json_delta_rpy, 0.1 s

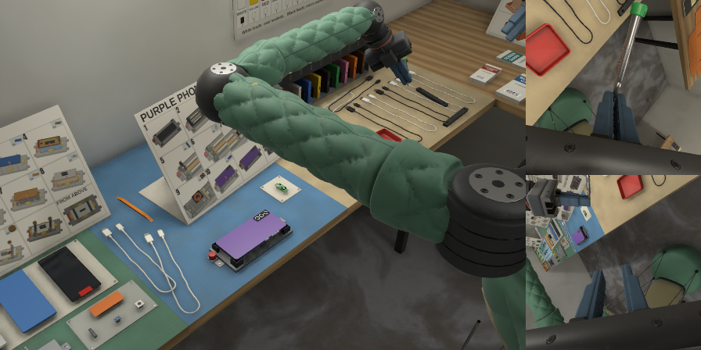R 712 -240 370, -12 70 -70, 13 -69 -71, 22. L 783 -16 235, -20 -56 -80, -36 -72 59, 4. Base. Camera -392 700 994, 74 -20 -64, -27 -96 0

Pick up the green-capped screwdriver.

{"right": {"position": {"x": 1.6, "y": 6.8, "z": -2.4}}, "left": {"position": {"x": -5.1, "y": 7.9, "z": 1.7}, "rotation": {"roll": -2.2, "pitch": -5.3, "yaw": -4.0}, "grip": 0.00}}
